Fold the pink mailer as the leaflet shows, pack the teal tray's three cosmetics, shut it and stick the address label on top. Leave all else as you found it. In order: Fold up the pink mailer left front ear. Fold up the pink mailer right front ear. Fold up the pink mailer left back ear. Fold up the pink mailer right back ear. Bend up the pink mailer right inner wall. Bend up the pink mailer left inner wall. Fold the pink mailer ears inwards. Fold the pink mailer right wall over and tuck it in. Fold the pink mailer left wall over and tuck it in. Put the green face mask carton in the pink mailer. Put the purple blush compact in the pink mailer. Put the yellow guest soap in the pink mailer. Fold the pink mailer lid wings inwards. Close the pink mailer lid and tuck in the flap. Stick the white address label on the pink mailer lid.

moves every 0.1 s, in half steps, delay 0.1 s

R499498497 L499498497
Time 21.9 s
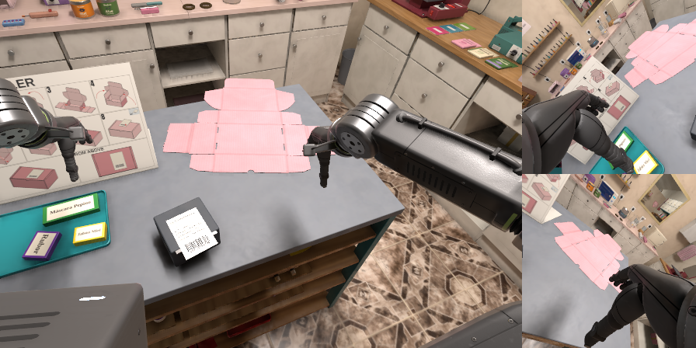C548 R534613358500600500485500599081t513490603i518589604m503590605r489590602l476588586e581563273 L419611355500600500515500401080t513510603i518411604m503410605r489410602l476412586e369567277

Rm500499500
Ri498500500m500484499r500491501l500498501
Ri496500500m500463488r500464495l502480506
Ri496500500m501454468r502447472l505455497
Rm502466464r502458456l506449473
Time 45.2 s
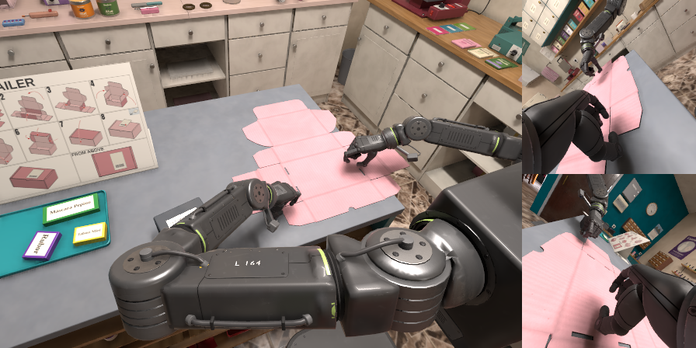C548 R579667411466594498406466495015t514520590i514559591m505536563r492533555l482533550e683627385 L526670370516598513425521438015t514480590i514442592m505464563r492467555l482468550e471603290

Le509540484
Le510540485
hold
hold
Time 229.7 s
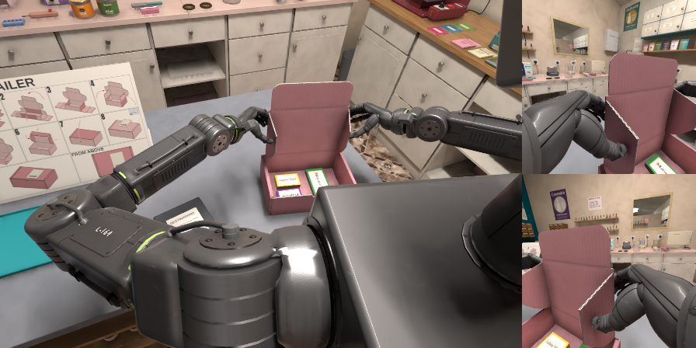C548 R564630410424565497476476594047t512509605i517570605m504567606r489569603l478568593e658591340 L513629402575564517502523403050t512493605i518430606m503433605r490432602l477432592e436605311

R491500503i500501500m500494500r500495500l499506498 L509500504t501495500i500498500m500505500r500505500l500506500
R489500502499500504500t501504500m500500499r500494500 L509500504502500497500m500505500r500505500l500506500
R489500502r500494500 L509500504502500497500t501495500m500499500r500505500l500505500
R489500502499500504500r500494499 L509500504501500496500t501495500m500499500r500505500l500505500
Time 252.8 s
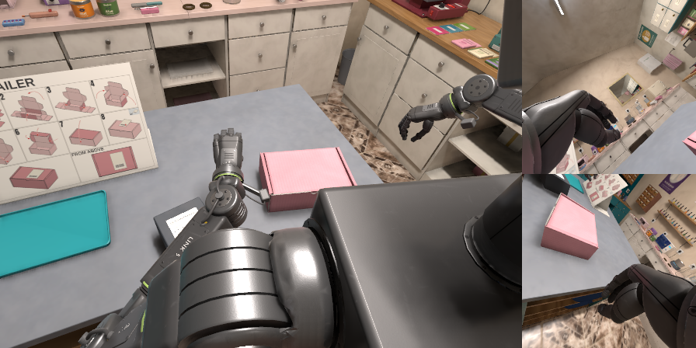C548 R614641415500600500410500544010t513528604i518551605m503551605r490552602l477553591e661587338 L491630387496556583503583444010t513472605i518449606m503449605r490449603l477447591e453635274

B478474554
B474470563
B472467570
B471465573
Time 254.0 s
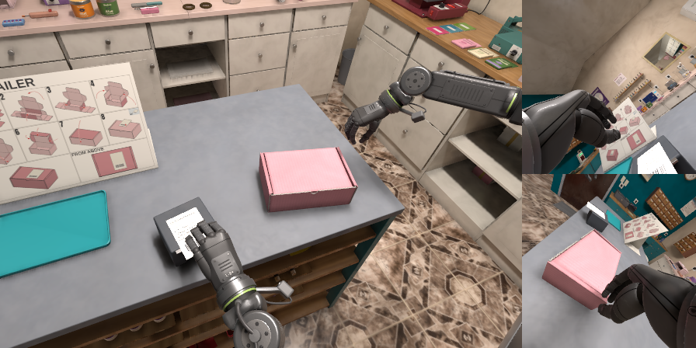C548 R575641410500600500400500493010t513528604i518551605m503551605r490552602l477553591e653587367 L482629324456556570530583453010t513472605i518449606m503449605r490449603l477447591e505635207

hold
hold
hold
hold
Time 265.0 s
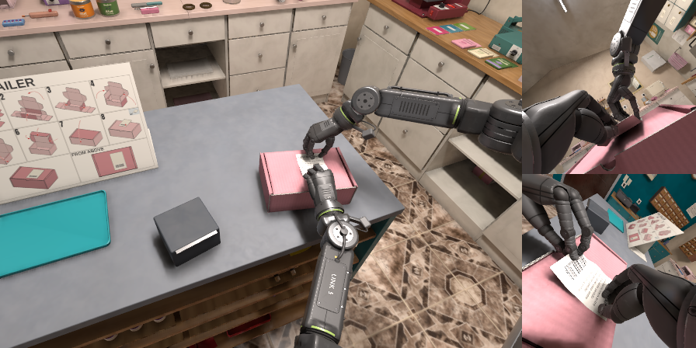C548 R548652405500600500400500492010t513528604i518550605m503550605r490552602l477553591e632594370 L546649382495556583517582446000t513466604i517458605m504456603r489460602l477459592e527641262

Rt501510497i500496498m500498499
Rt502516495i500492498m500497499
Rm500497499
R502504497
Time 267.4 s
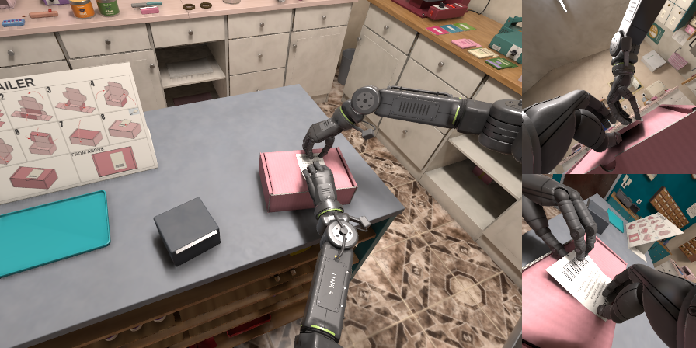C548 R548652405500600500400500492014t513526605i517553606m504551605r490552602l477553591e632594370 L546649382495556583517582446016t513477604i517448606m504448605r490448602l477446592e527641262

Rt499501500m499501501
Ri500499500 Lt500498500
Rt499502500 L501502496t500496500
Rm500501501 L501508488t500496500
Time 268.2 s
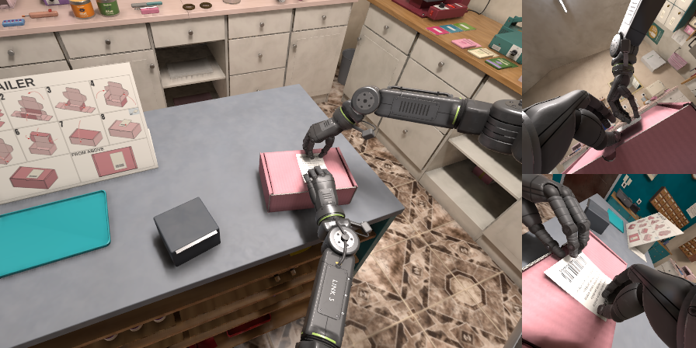C548 R548652405500600500400500492012t512527605i517551606m503551606r490552602l477553591e632594370 L546650379495556583517582446013t512474604i517448606m504448605r490448602l477446592e527642260

L490486440
Rm500500501 L476476432e458506442
Rt500503499 L461468427e444500437
Rt500503499m500500501 L450460424e435492433
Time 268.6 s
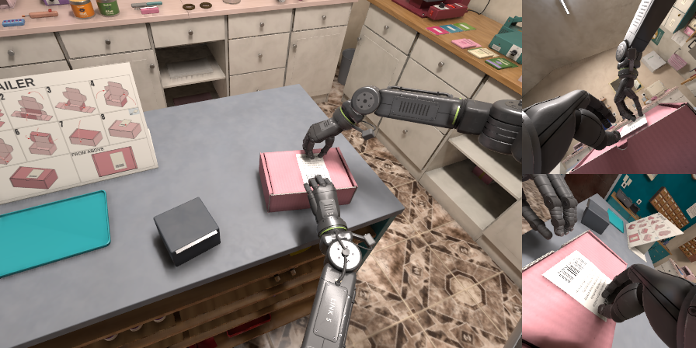C548 R548652405500600500400500492010t512528605i517550605m503551605r490552602l477553591e632594370 L544648369495556583517582446013t512474604i517448606m504448605r490448602l477446592e523644251

L455464435e445490442
L471474458e465492463
Rt500499500 Le484496484
Ri500502500m500502501
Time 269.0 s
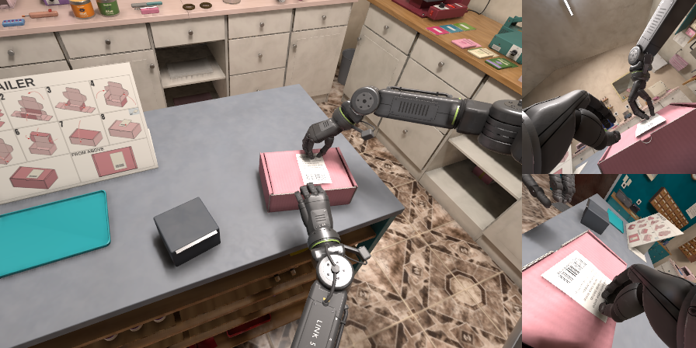C548 R547652405499600501400500492007t512530604i517549605m503549605r490552602l477553591e632595370 L538643360495556583517582446013t512474604i517448606m504448605r490448602l477446592e514643242

Rt500498501
Rm501503501
R505506496
R506508480i501501501
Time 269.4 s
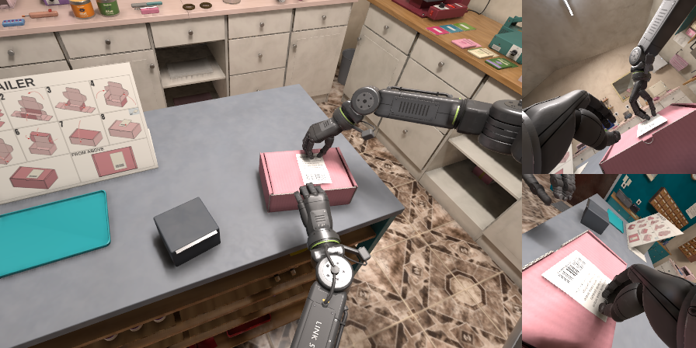C548 R547652405499600501400500492008t512530604i517551605m504550605r490552602l477553591e632595370 L538642359495556583517582446013t512474604i517448606m504448605r490448602l477446592e514643241

R509508462t500497500m500502501
R512508448t501496501
R513508439i500501500
R513506439
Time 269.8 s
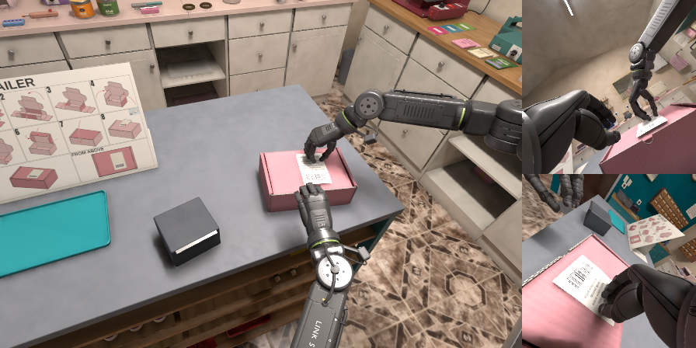C548 R549652400499600501400499492011t512527605i518550605m504552605r490552602l477553591e635594370 L538642359495556583517582446013t512474604i517448606m504448605r490448602l477446592e514643241

R514508437t500501500m499500500
R512506438i501504501
R512506440i500501500
R510504439t502500500
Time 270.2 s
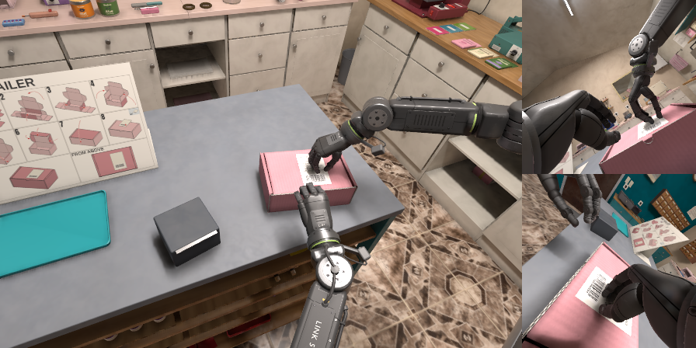C548 R550653391500600501400500492011t511528604i518552605m503551605r490552602l477553591e641594369 L538642359495556583517582446013t512474604i517448606m504448605r490448602l477446592e514643241

R507504444i500499500m500500501
R493504454i500499500
R479504466
R464506478
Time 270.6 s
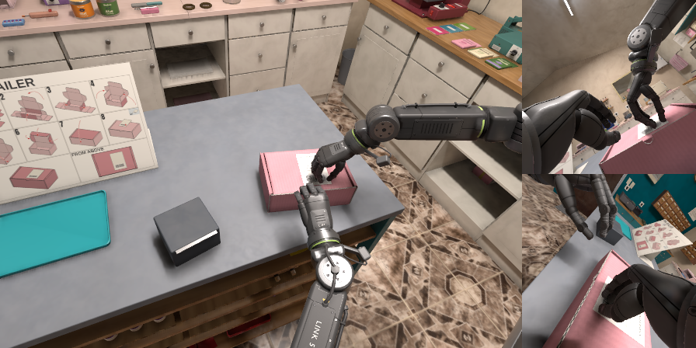C548 R551653383500600501400500492009t512528604i518551605m503550605r490552602l477553591e644593368 L538642359495556583517582446013t512474604i517448606m504448605r490448602l477446592e514643241

R457506488t502500500
R462506505m501502501
R470504523
R480504540m500503500
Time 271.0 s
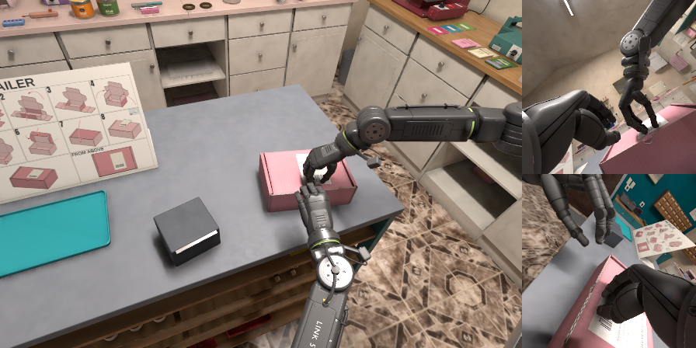C548 R545653382500600500400500492012t514525605i518550605m504549605r490552602l477553591e639595369 L538642359495556583517582446013t512474604i517448606m504448605r490448602l477446592e514643241

R486504551t499503499
R489504558t498503500m500503501
R491504562t497501500
R493504563t497500500
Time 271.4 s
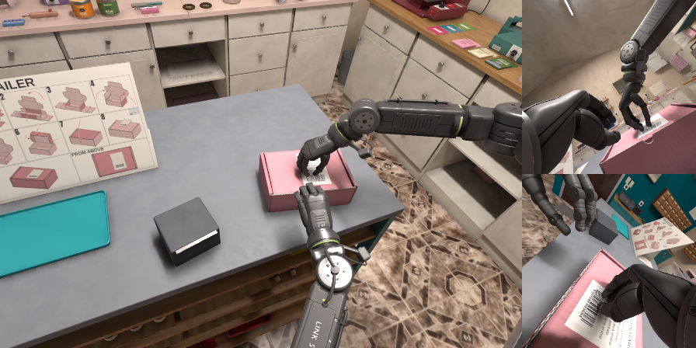C548 R542653390500600500400500492008t515530604i518550605m504551605r490552602l477553591e634596369 L538642359495556583517582446013t512474604i517448606m504448605r490448602l477446592e514643241

R493504563t496499500
R493504563i500501501m499503502
R492506560t496498501
R495506543i500502501
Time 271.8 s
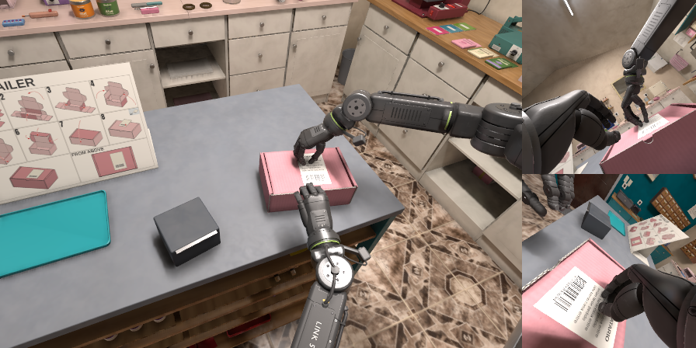C548 R540652400500600500400500492007t513530604i518549605m504550605r490552602l477553591e628596369 L538642359495556583517582446013t512474604i517448606m504448605r490448602l477446592e514643241

Rt498498500
Rt498497500
hold
Ri499502500
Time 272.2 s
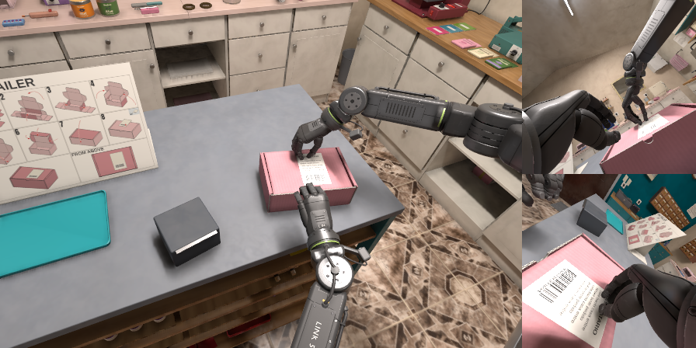C548 R540652404500600500400500492009t512528604i518550606m503551605r490552602l477553591e624597369 L538642359495556583517582446013t512474604i517448606m504448605r490448602l477446592e514643241

hold
R504496501t499492500i499508499m500508501r500505500l500505500 L491496499t500506500i500494500m500494500r500494500l500494500
R507474500t499485500i500515499m500516501r500510500l500510500 L476488496t500511500i500489500m500488500r500488500l500489500
R518452495501502503500t500477499i500520499m500521500r500515500l500514500 L463482494t500516500i500484500m500484500r500488500l499484500
R535440485500506507500t501485500i501513500m500516499l500514500 L455476491m500488500r500489500l501488500
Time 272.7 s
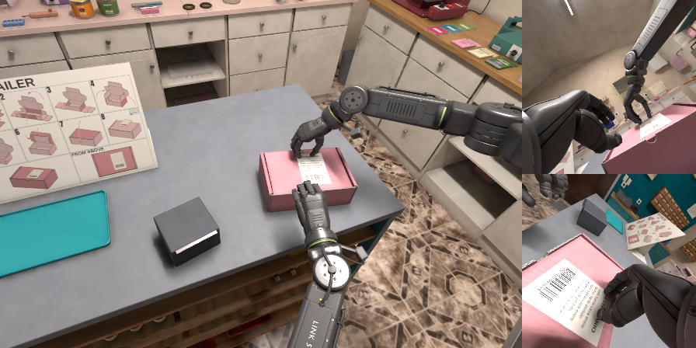C548 R540651404500600500400500492031t511518604i517561605m503562606r490559602l477560592e625596370 L535641359495556583517582446029t512481604i517440606m504440605r490439603l476438592e513642241

R558440477500510510500t502494500m500506499r500509500 L455474488r500492500l501494500
R579448470500512514500i500500501m500499500 L455474488l501498500
R597456465500514517500 L454474490e460476492
R605462461499516519500t500501500 L451474490e460476492
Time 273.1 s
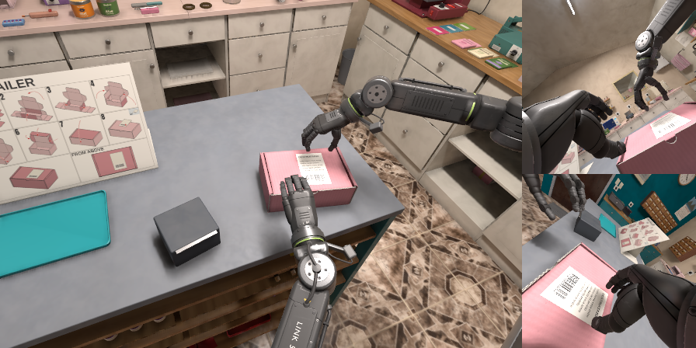C548 R550641401494600501400494497050t513508604i518570605m503571605r490570602l477571592e638593370 L528638358495556583517582446047t512491604i517431606m504431605r490430603l477428592e507640239

R609462459499516519500 L451474490e460476492
R610464457499516519500 L451474490e462476491
R612462458499516519500 L460478492e471480492
R612462458499516519500 Le482486495
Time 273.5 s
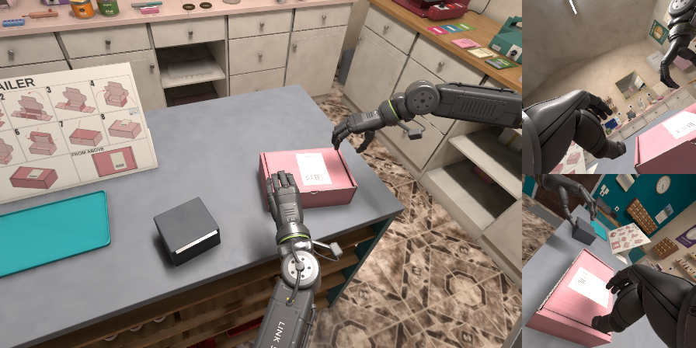C548 R567636395483598503402483506048t513509604i517570605m503570605r490570602l477572592e661588364 L520634357495556583517582446048t512491604i517430606m504431605r490429602l477428592e501636237

R611464460501516520500 L489494495
R611464460501518520500
R592470466501516516500 L498498496
R558480477499510509500
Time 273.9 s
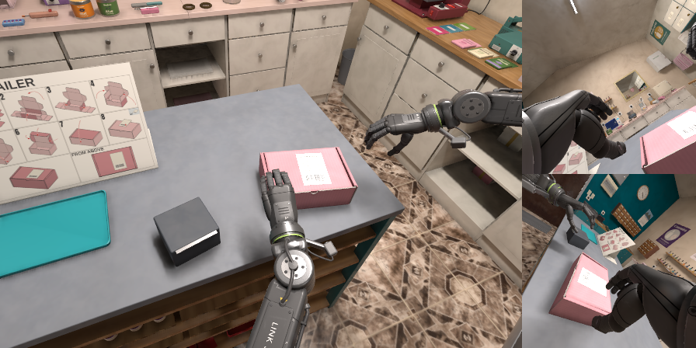C548 R584630389472596506405472516048t513509604i517570605m503570605r490570602l477572592e680577352 L518632356495556583517582446048t512491604i517430606m504431605r490429602l477428592e498634237

hold
hold
hold
hold
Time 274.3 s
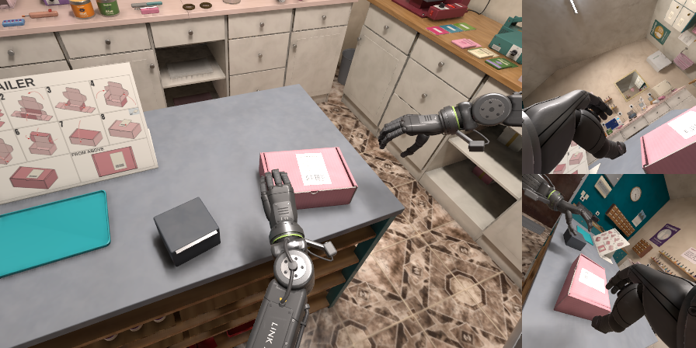C548 R589628388470595506407469519048t513509604i517570605m503570605r490570602l477572592e685572346 L518632356495556583517582446048t512491604i517430606m504431605r490429602l477428592e498634237

R502498497
hold
hold
L501500496
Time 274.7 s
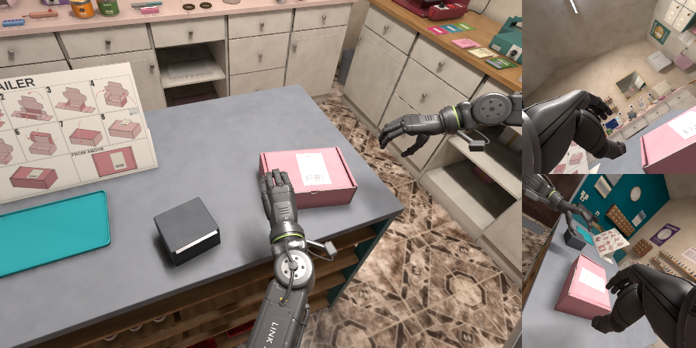C548 R590628387470595506407469519048t513509604i517570605m503570605r490570602l477572592e686572346 L518632356495556583517582446048t512491604i517430606m504431605r490429602l477428592e498634237

hold
hold
hold
hold
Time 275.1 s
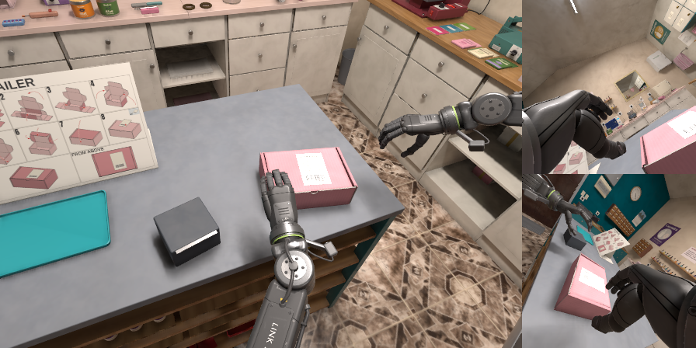C548 R590628388470595506407469519048t513509604i517570605m503570605r490570602l477572592e685572346 L518632356495556583517582446048t512491604i517430606m504431605r490429602l477428592e498634236

hold
hold
